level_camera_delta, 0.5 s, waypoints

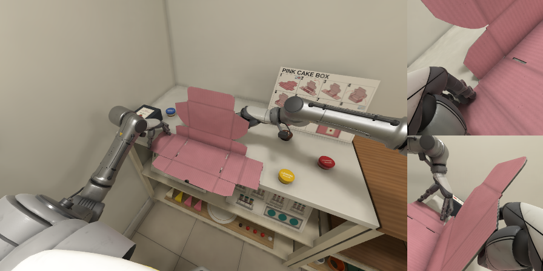R 146 445 516, -39 89 23, -77 -45 44, 0, tips 27 86 102, 31 119 131, 6 43 71, -11 40 63. L -221 558 563, 1 100 4, -60 4 -80, 104, tips 9 11 133, 25 -113 135, 7 -113 135, -11 -113 131. Base. Head 25 43. Camera 1434, 0 69 73, 100 0 0

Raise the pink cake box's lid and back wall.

R452523424489498483500t500500499i500500501m500500499r500500500 L499512499498500500500t500498501i500500500m497501502 B500500500 E499500
